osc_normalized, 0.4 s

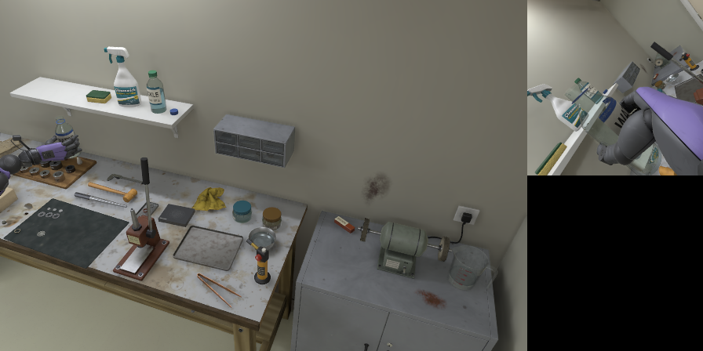R 377 362 453, -14 99 -5, 99 14 2, 56, tips 17 10 122, 21 81 123, 4 80 123, -13 81 119, -28 100 99. Base. Camera 1596 -697 1347, -26 75 -61, 94 33 0

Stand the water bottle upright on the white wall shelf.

[-0.370, 0.421, 0.221, -0.023, -0.013, 0.111, 0.12, 0.007, 0.001, 0.004, 0.000, 0.000, 0.000, 0.000, 0.000, 0.000, 0.000, 0.000, 0.000, -0.001, -0.007, 0.005, 0.000, 0.000, 0.000]
